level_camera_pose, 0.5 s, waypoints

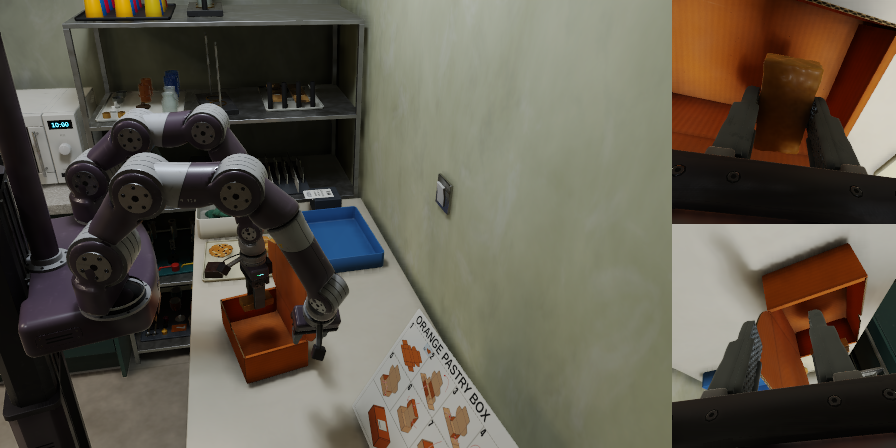R -51 801 936, -21 87 46, -96 -9 -27, 44. L -203 876 1171, -1 100 1, -46 -1 89, 44. Base. Camera 1803, 1 48 88, 100 -2 0
R487700484479587546404491473044 L449719543499600501454499589044 B500500500

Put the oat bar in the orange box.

L453719536499600500459499591043
